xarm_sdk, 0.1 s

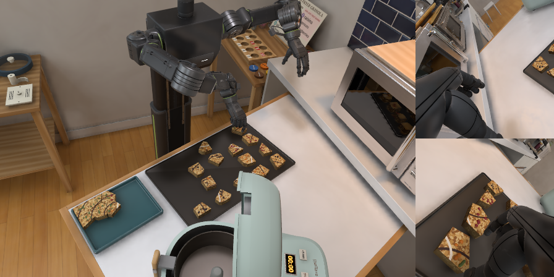R 373 82 55, 0 -1 -100, 99 11 0, 37, tips 13 5 105, 12 73 105, 5 37 62, -8 34 55, -18 33 50. L 401 301 296, 0 -1 -100, -100 0 0, 81, tips 13 10 103, 18 -89 104, 3 -90 105, -11 -90 102, -24 -88 86. Base. Camera 1141 -608 991, -58 40 -71, 53 85 5
right.set_servo_cartesian([372.9, 81.8, 55.2, -179.7, 0.6, 96.6])
right.set_gripper_position(390)
right.move_thumb(12.6, 5.3, 104.6)
right.move_index(12.2, 73.1, 105.1)
right.move_middle(5.3, 36.7, 61.9)
right.move_ring(-8.2, 33.7, 55.3)
right.move_little(-18.2, 33.1, 49.9)
left.set_servo_cartesian([400.6, 300.7, 296.4, -179.9, -0.5, -89.9])
left.set_gripper_position(850)
left.move_thumb(12.7, 10.3, 103.3)
left.move_index(17.7, -89.0, 104.3)
left.move_middle(3.3, -89.5, 105.3)
left.move_ring(-10.5, -90.1, 102.1)
left.move_little(-23.7, -87.9, 85.7)
base.move(0.0, 0.0, 0.0)

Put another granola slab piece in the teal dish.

right.set_servo_cartesian([369.4, 104.6, 52.5, -180.1, 0.1, 98.9])
right.set_gripper_position(385)
right.move_thumb(12.6, 5.1, 104.6)
right.move_index(12.2, 72.5, 105.1)
right.move_middle(5.3, 36.6, 61.8)
right.move_ring(-8.2, 33.8, 54.7)
right.move_little(-18.2, 33.2, 49.8)
left.set_servo_cartesian([400.6, 300.6, 296.3, -179.9, -0.5, -89.9])
base.move(0.1, -0.1, 0.0)
